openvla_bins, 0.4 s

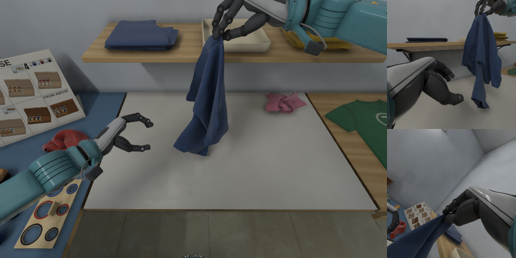R 55 -214 395, -76 31 57, -63 -58 -52, 0, tips 14 37 125, 26 47 125, 3 50 126. L -135 19 518, 72 17 67, -4 98 -21, 50, tips 15 -14 125, 21 -79 125, 4 -79 125. Base. Head 0 50. Camera 605, 0 -65 -76

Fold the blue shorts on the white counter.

128 128 128 128 128 128 0 128 128 128 128 128 128 128 128 128 123 116 135 110 141 106 133 128 128 128 128 128 128 128 128 128 128 128 128 128 128
